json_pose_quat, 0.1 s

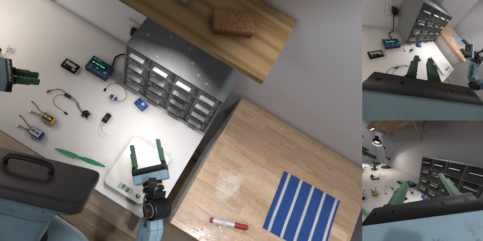R 444 -97 249, 73 68 11, 61 -71 36, 78. L 440 335 258, 58 -72 -38, -65 -69 31, 22. Camera 31 -223 1479, 41 5 -91, 49 -85 17
{"right": {"position": [0.444, -0.097, 0.249], "rotation": [0.140, -0.567, -0.355, -0.731], "gripper": 0.078}, "left": {"position": [0.440, 0.335, 0.258], "rotation": [0.321, 0.800, -0.226, 0.454], "gripper": 0.022}}

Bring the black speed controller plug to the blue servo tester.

{"right": {"position": [0.451, -0.074, 0.233], "rotation": [0.109, -0.548, -0.363, -0.745]}, "left": {"position": [0.453, 0.320, 0.243], "rotation": [0.337, 0.831, -0.165, 0.411]}}
